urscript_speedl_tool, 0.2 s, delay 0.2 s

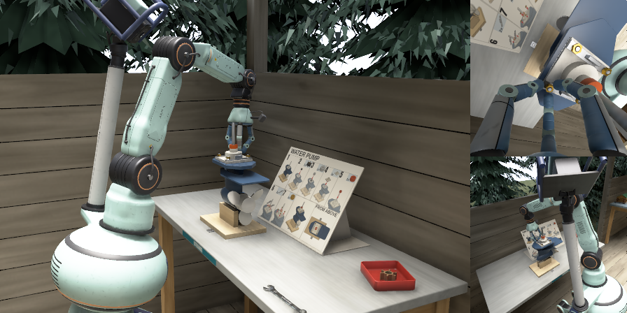R 13 315 1714, -6 99 -16, -88 -12 -46, 19, tips 0 -17 147, 15 9 146, -16 9 147. Base. Camera 1313, 0 20 98, 100 0 0

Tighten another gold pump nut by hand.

speedl(in_tool([0.001, 0.001, 0.003, 0.01, -0.01, -0.02]), a=5)
rq_move(220)
set_thumb([0.000, 0.000, 0.000])
set_index([0.000, 0.000, 0.000])
set_middle([0.000, 0.000, 0.000])
set_base([0.000, 0.000, 0.00])
